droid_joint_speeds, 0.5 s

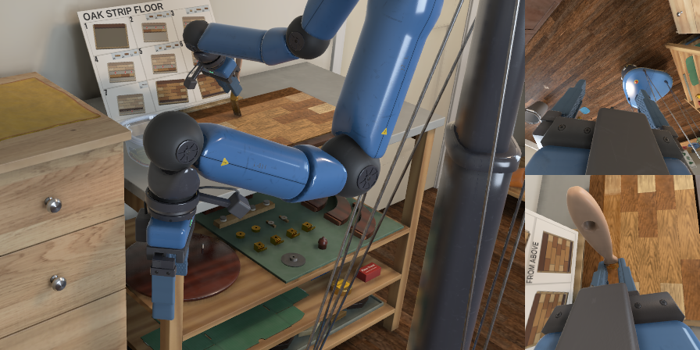R joints 32 21 63 -40 -87 96, 406 -584 919, -36 -53 -77, -83 56 0, 22. L joints 39 7 108 0 -115 -39, 381 457 1008, 0 0 -100, 0 -100 0, 94. Torso joints 821. Base. Camera 232 1308 1626, 4 -89 -45, -99 -7 7

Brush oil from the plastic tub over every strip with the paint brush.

[-0.40, 0.26, -0.35, 0.20, -0.14, 0.36, 1.00, 0.00, 0.00, 0.00, 0.00, 0.00, 0.00, 0.00, 0.000, 0.000, 0.000, 0.000]
